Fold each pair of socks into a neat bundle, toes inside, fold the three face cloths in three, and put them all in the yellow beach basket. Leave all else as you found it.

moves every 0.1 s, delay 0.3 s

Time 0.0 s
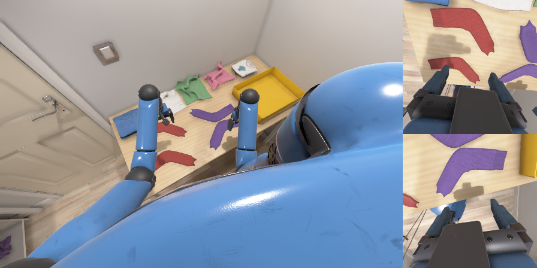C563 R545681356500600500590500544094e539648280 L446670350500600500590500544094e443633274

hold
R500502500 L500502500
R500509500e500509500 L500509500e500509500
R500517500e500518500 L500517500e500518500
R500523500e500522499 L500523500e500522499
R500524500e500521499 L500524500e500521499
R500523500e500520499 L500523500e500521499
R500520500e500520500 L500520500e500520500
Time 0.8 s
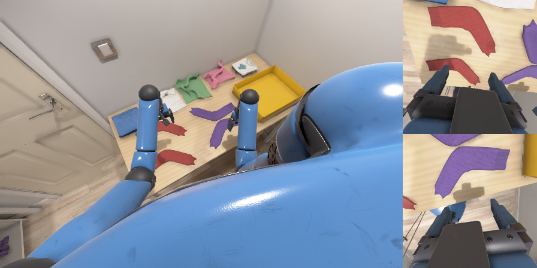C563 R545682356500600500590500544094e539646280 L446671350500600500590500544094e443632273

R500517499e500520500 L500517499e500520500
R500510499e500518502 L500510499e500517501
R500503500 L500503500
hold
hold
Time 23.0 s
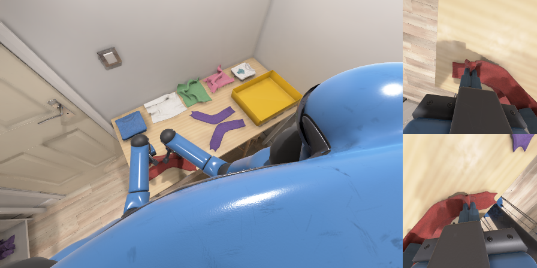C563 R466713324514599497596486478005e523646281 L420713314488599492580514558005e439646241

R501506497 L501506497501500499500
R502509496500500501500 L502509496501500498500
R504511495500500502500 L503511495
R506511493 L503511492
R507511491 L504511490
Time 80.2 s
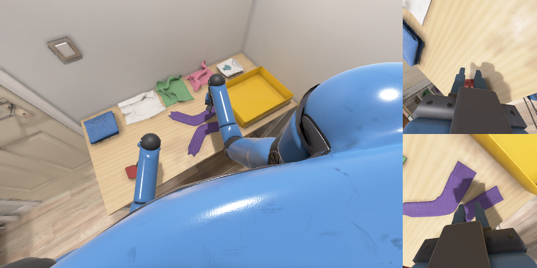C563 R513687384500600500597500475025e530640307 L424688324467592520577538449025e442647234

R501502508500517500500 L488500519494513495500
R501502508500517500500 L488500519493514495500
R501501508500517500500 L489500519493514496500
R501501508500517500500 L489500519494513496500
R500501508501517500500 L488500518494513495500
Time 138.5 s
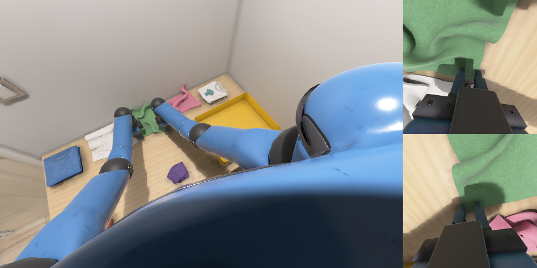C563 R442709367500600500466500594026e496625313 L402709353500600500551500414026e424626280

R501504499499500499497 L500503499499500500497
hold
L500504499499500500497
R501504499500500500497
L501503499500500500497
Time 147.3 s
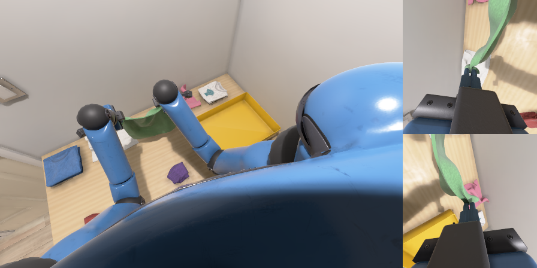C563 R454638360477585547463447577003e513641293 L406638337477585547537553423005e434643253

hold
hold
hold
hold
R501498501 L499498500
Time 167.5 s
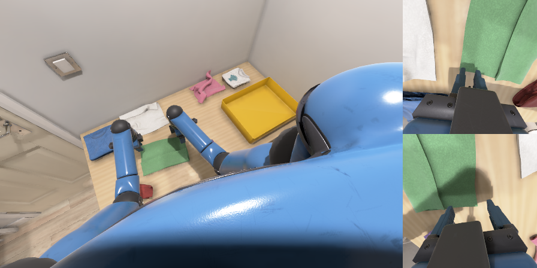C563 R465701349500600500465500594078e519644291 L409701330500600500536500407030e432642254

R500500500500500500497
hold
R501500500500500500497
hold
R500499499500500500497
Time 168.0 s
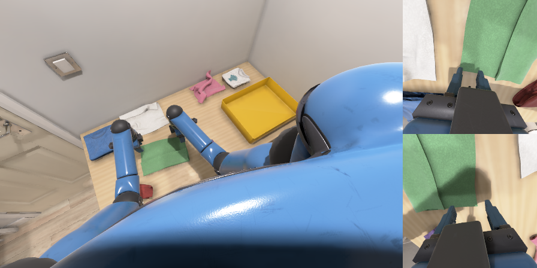C563 R465701349500600500465500594069e519644291 L409701330500600500535500407034e432642254

hold
R500500500500500500497
hold
R500500500500500500497
hold
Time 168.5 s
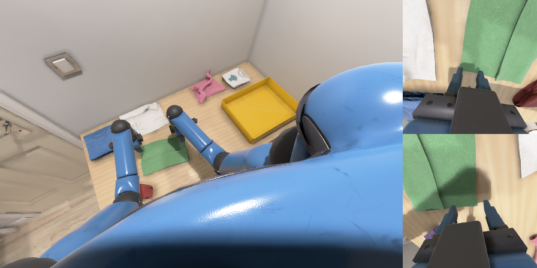C563 R465700349500600500465500594060e519644291 L409701330500600500535500407034e432642254

R500500500500500500497
hold
R500499500500500500497
hold
R500500500500500500497
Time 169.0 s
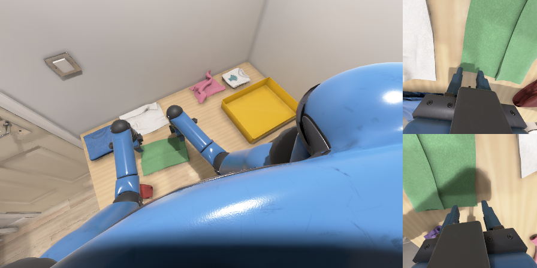C563 R465701349500600500465500594054e519644291 L409701330500600500535500407034e432642254

hold
R500500499500500500497
hold
R500499500500500500497
hold
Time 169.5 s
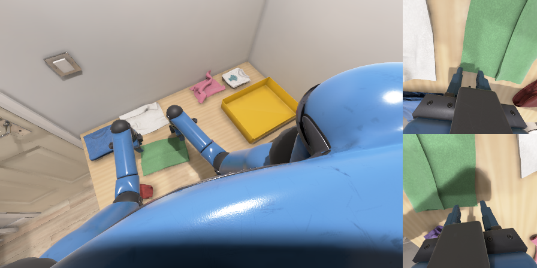C563 R465701349500600500465500594045e519644291 L409701330500600500535500407034e432642254

R500500500500500500497
hold
R501500500500500500497
hold
hold
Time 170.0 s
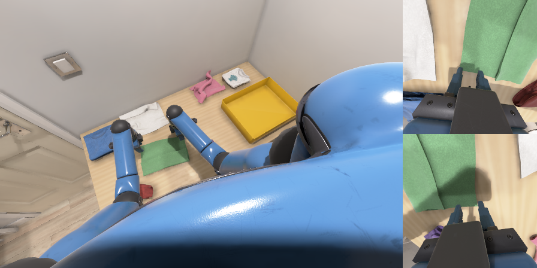C563 R465701349500600500465500594039e519644291 L409701330500600500535500407034e432642254

hold
R501504498500501500500 L501505501500501500500
R502509496500502500500 L501510502
R502512496500502500500 L501511502500501500500
R502512497501502501500 L501511501
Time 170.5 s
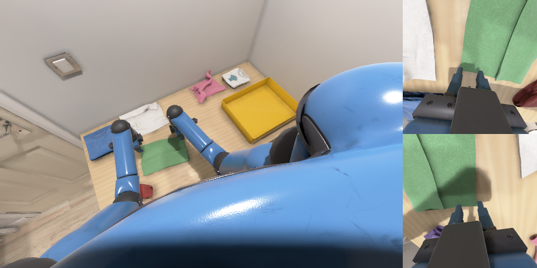C563 R465701349500600500465500594036e520644291 L409702330500600500535500406034e432642254

R501511498 L501511500500501500500
R500509499500501500500 L500509500
R500507500 L500506500
R500505500 L500504501
R500502500500500500497 L500503500
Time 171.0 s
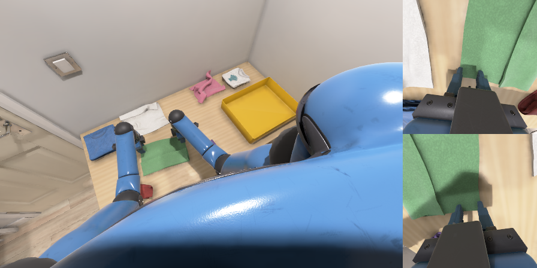C563 R466708348500600500468500595036e521644289 L409708331500600500533499406034e432642255

hold
hold
hold
hold
hold
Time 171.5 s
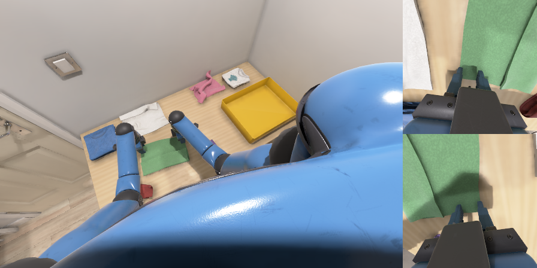C563 R466709348500600500468500595035e520644290 L409709331500600500533500406034e432642255

hold
R500502500500500500497 L500502500500500500497
hold
R500502500500500500497
hold
R500502500500500500497
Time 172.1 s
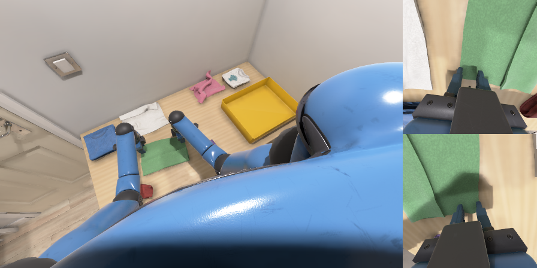C563 R466708348500600500468500595027e520644290 L409709331500600500533500406034e432642255

L500502500500500500497
R501502500500500500497
L500502499500500500497
R500502500500500499497
L500502500500500500497
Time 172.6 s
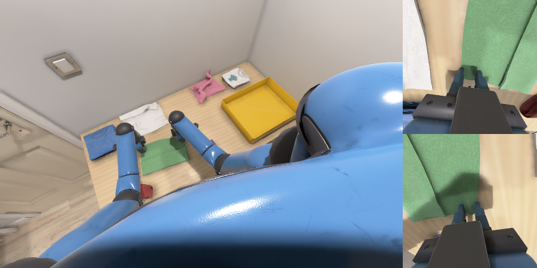C563 R466708348500600500468500595022e521644290 L409709331500600500533500406029e432642255

R500502500500500500497
L500502499499500500497
R500502500500500500497
L500502500500500500497
R501502500500500500497
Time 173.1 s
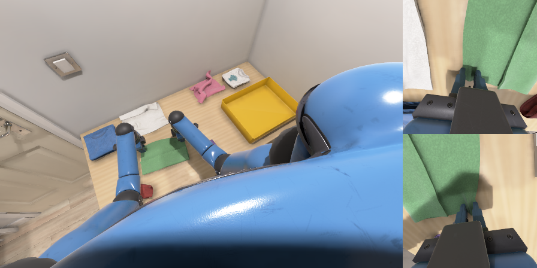C563 R466708348500600500468500595016e520644290 L409709331500600500533500406020e432642255

L500502499500500500497
R500502500500500500497
L500502500500500500497
R500502500500500500497
L500502500499500500497
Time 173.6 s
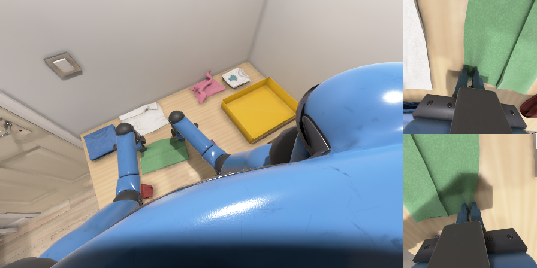C563 R466708348500600500468499595007e521644290 L409709331500600500533500406015e432642255

hold
L500502500500500500497
hold
R501502500500500499507
hold
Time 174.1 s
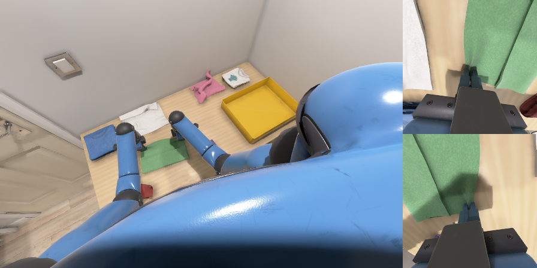C563 R466709348500600501468499595004e521644290 L409709331500600500533500406005e432642255

hold
L500502499500500500507
hold
hold
R500498499500500500500 L500498498
R501495498501500500500 L500494497501500500500
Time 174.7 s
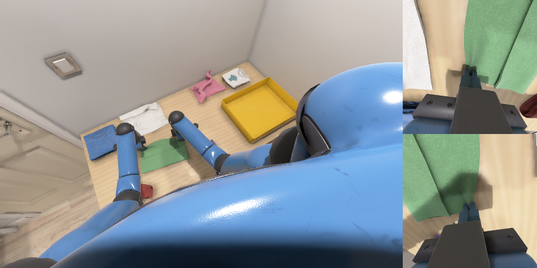C563 R466708348500600501468499595005e521644290 L409709331500600501533501406005e432642255

R501492496502500501500 L501490496502500501500
R501488494503500501500 L502487493503500501500
R502487493504499501500 L502486492504500501500
R502488492505499502500 L502487491505500502500
R502488490508500503500 L503487488508500503500
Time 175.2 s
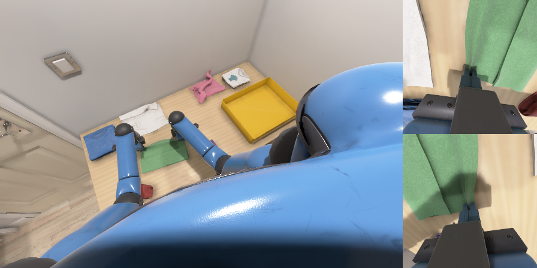C563 R467706346499600503469497595005e523645286 L410705330499600503533503406005e434643250

R503489486511500504500 L504487484511500504500
R503490483514500505500 L504489482514500505500
R504492483516500505500 L504492481516500505500
R504496485516500505500 L504496482515500505500
R502500487514500505500 L503500486514500505500
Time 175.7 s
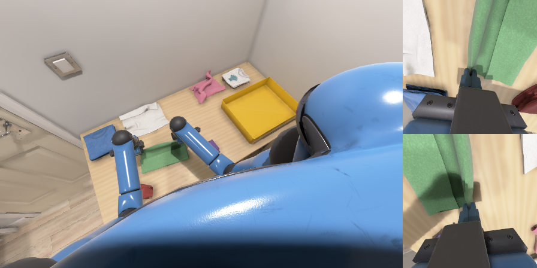C563 R468699340494598518468481593005e533648275 L412698323494598518533519407005e439647233

R502503489513500505500 L503503488513500505500
R502503490513499504500 L503504489513500505500
R502503491512499504500 L502504490512500504500
R502504491511500504500 L502504490511501504500
R502506492510500504500 L502506490511501504500
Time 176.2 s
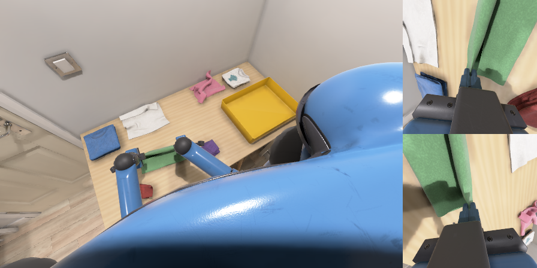C563 R469698332484587546471451582005e548647265 L414697314484587546529549418005e445647210

R501507493509500503500 L502508491510500503500
R501508493509500503500 L502509492509500503500
R501508494508500503500 L502510493508500503500
R502507495506500502500 L501509494506500502500
R501505496504500501500 L501506496504500501500
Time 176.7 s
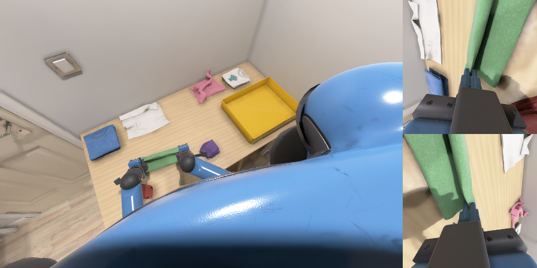C563 R470702328479576562475435571005e556646263 L415701309479576562525565428005e449644197

R500502498502499501500 L501504498502500501500
hold
L500500500
hold
R500500500501501500500 L500499500501500500500
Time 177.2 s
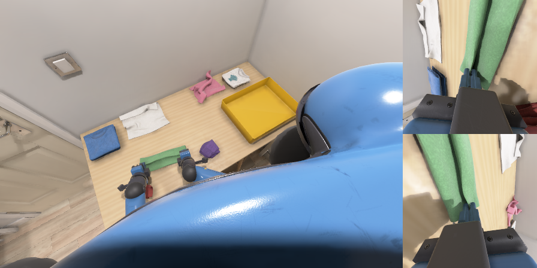C563 R471704326476571567477429567005e559646264 L415704307477571567523571433005e450643194

R501499500503501501500 L499499500503500501500
R502498500506500502500 L498498499506500502500
R503498500507500502500 L498498499507500502500
R502498500506500502500 L499498499506500502500
L500498499
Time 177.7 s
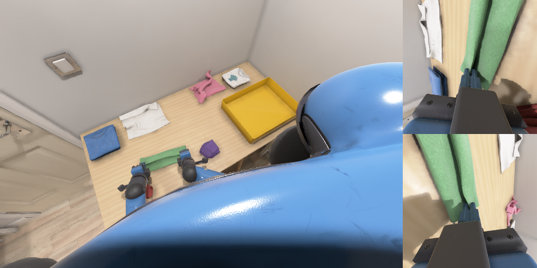C563 R471704326476567570478426564005e560645264 L415704307476567570522574436005e451642192

R500499500501500500500
hold
hold
R500500500500500500517 L499500500501500500517
hold
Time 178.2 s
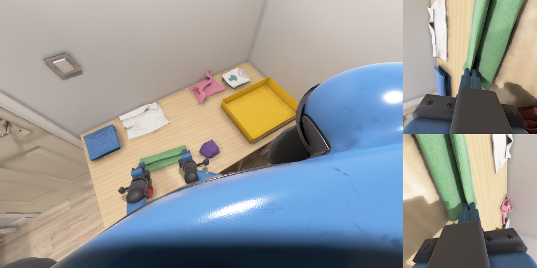C563 R471703326475563573479422560005e561645265 L415703307475563573520577440005e451642191

hold
hold
hold
hold
hold
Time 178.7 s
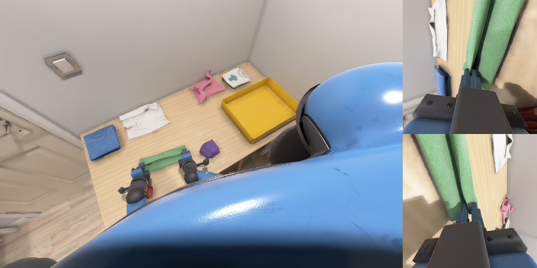C563 R471703326475563573479422560022e561645265 L414703307475563574520578441009e452642191

hold
R501499499 L501499499
hold
R500499498 L500499498
R501499496 L501499496499500500500
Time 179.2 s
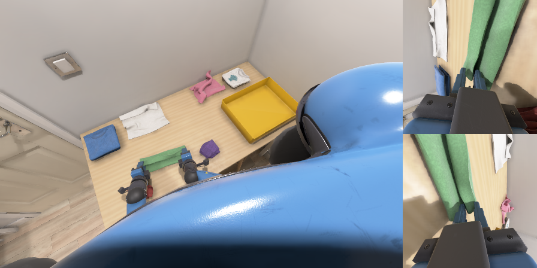C563 R472703326475563573479422560022e561645265 L415703307475563574520578441022e452642191

R502500494498500500500 L502500494498500499500
R504500491497500499500 L504500490497500499500
R505499487496500498500 L505499487495500499500
R505500486494500498500 L505499486494500498500
R504500487493500498500 L504500487493500498500
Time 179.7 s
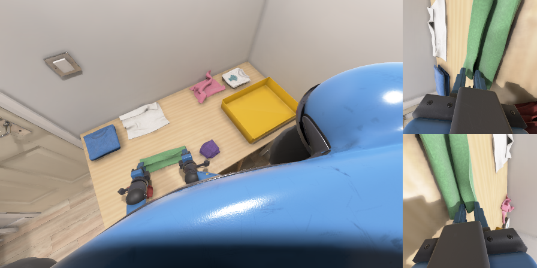C563 R473703323475565572479424561022e563645265 L416703304476565572521576439022e452641188

R503500490493500497500 L503500490493500498500
R502499493492500497500 L502499494492500497500
R501495497490500497500 L500495498490500496500
R500489501488500496500 L500490501488500496500
R499483502485500495500 L500484502486500495500
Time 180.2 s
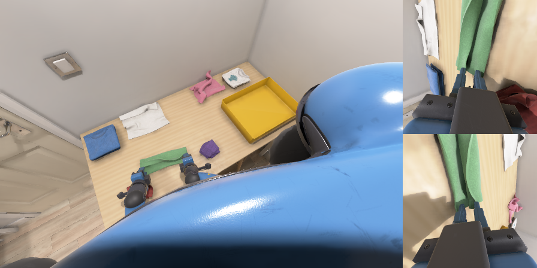C563 R475702317478575563475434571022e564644265 L418702298479575563524566429022e453640187

R499480502484500495500 L499480502485500495500
R498481502487500495500 L499481502486500496500
R499485502490500496500 L499485502489500496500
R500492501 L500491501494500498500
hold
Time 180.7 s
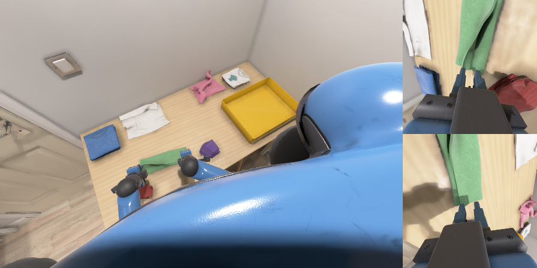C563 R474694318486590541470456585022e556646263 L417694298485590542529544415022e450644197

hold
hold
R497498508498500499512 L497499508498499499512
R493497517496499498500 L495498516496498498500
R490497526494498498500 L493497522494498498500
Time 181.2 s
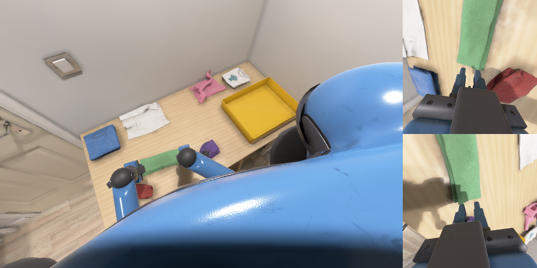C563 R474692318487592537470460587022e554646263 L417692298487592537530539413022e449645201

R488497531492498498500 L491497526493498497500
R487496534492498497500 L490496530492498497500
R487496536492497496500 L490496531492498497500
R487497536493497497500 L490497531492498497500
R486498535493497497500 L490498531492498497500
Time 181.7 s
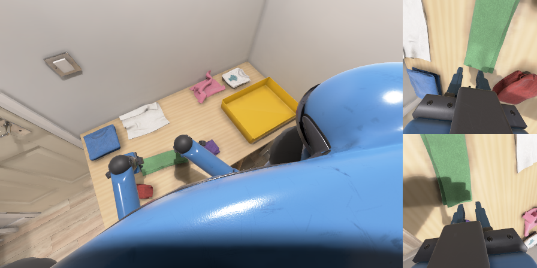C563 R469690332490596526465472590034e538648271 L413690311490596526535528410034e443648221

R486500535493496497500 L490500531493499497500
R486503537494496497500 L490503532494499497500
R485506539495495497500 L489506533494499498500
R484507540495494497500 L489507534494499498500
R484508538494495497500 L489508533494499498500
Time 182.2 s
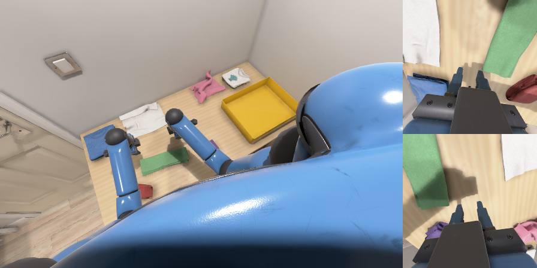C563 R462690350494599512459486590034e520644290 L408690327495599513538514409034e434645246

R486508534495495497500 L490508530495500498500
R490507527497496498500 L492507523497500498500
R493505518498497499500 L495505515498500499500
R497501508 L498502507
R499499502 L500499502500500500500
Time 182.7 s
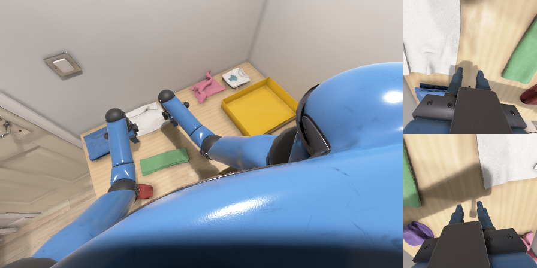C563 R453695372500600501449499586034e505631310 L402695345500600501540501408034e427634268

hold
hold
hold
B505505500
B512514500
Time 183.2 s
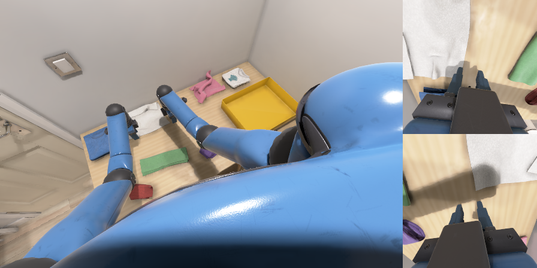C563 R452695375500600500448500585034e503629313 L401695347500600500540500408034e426632272

B518521500
B519523500
B516519500
B509511500
hold
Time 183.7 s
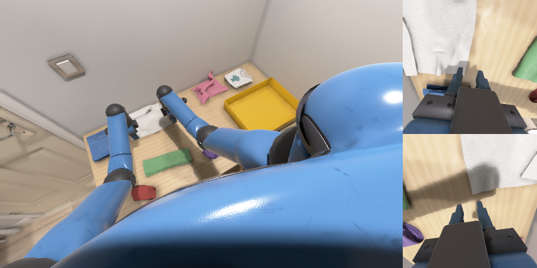C563 R452695374500600500448500585034e503629313 L401695347500600500540500408034e426633271

R507497498
hold
hold
hold
hold
